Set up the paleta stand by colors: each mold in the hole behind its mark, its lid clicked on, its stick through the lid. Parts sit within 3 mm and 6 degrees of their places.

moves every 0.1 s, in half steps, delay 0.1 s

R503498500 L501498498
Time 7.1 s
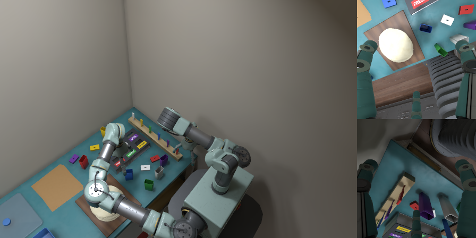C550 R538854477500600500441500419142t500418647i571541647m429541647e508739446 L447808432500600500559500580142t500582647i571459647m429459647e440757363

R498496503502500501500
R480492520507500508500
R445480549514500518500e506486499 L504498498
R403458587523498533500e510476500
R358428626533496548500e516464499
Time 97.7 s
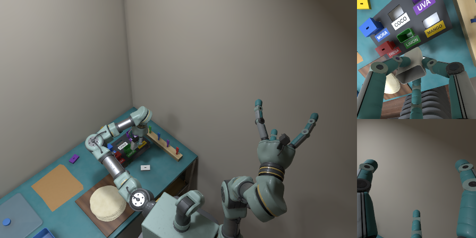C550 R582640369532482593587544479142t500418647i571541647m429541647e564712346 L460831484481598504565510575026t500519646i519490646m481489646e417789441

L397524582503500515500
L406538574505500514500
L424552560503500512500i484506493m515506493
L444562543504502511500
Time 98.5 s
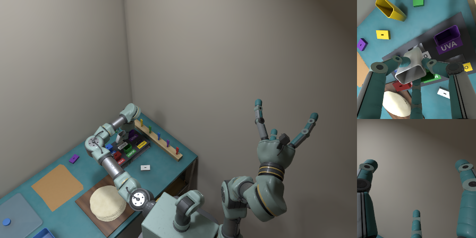C550 R582640369532482593587544479142t500418647i571541647m429541647e565712345 L438845502470595506564515575026t500519646i519490646m481489646e416792440

hold
hold
hold
L502506497500498500500
L501516498499498502500
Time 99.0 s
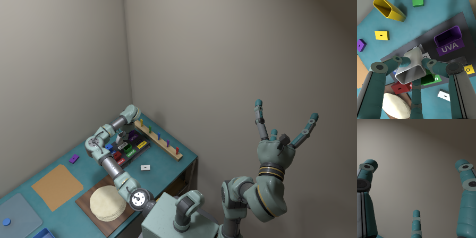C550 R582640369532482593587544479142t500418647i571541647m429541647e565712345 L438846502469595507564515575026t500519646i519490646m481489646e416793440

L501522498
L501522498
L501514498
L502508497
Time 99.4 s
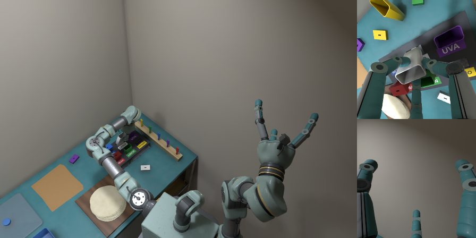C550 R582640369532482593587544479142t500418647i571541647m429541647e565712345 L438850502469595506563516576026t500519646i519490646m481489646e416794441

L507502498
L510498497
L510498497501500498500
L501498498499500494500
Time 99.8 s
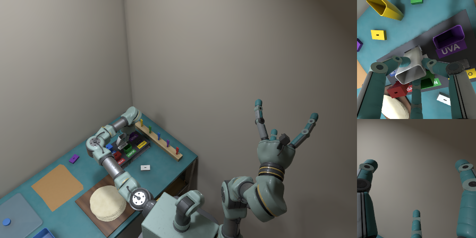C550 R582640369532482593587544479142t500418647i571541647m429541647e565712345 L438851502469595506563516576026t500519646i519490646m481489646e417794441

L490502500497500485500
L477506500495500474500
L470514502494500465500
L465520503492500461500
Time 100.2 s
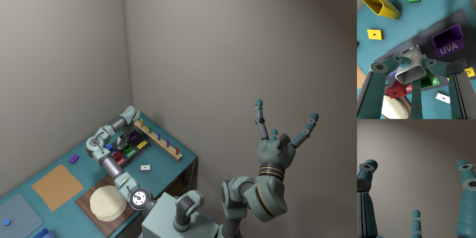C550 R582640369532482593587544479142t500418647i571541647m429541647e564712345 L437852503477597504565512575026t500519646i519490646m481489646e414795439

L469528504492500464500t500492497i484505493m516506493
L473536502493500470500
L484540501496500479500
L491540498
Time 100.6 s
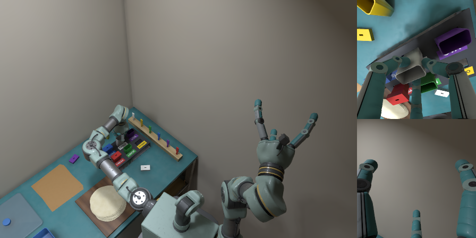C550 R581640369532482593587544479142t500418647i571541647m429541647e565712345 L433857504495600500566503575026t500519646i519489646m481489646e412797437

L497532498499500494500
L498522496
L500512497
L500504497
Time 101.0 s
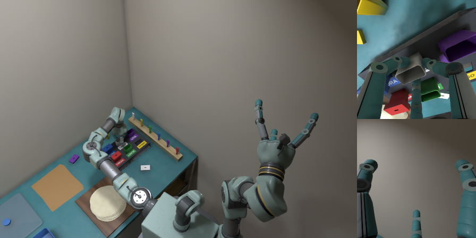C550 R582640369532482593587544479142t500418647i571541647m429541647e565712345 L432863504499600499566501575026t500519646i519489646m481489646e412798437

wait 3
Lt500496499i491503497m509503497
Lt500501500i499500500m501500500
Lt500502500i501499500m499499500
Lt500503500i502499500m498499500
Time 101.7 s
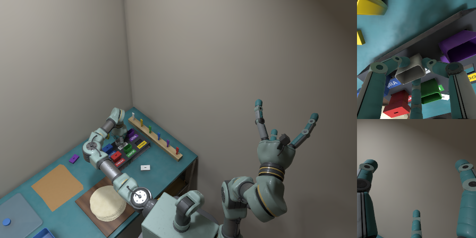C550 R582640369532482593587544479142t500418647i571541647m429541647e565712346 L432863504499600499566501575028t500520646i520489647m480488646e412798437

Lt500504500i503498500m497498500
Lt500505500i503498500m496498500
Lt500505500
Lm499500500
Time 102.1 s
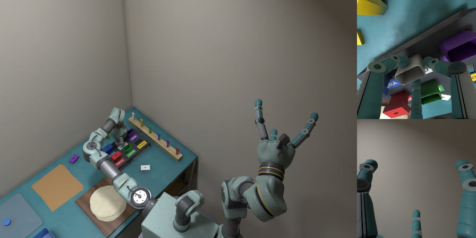C550 R582640369532482593587544479142t500418647i571541647m429541647e565712345 L432863504499600499566501575037t500525646i523487647m477486646e412798437

L501488496
L501474496
L505456494500502500500
L513438487500506500500
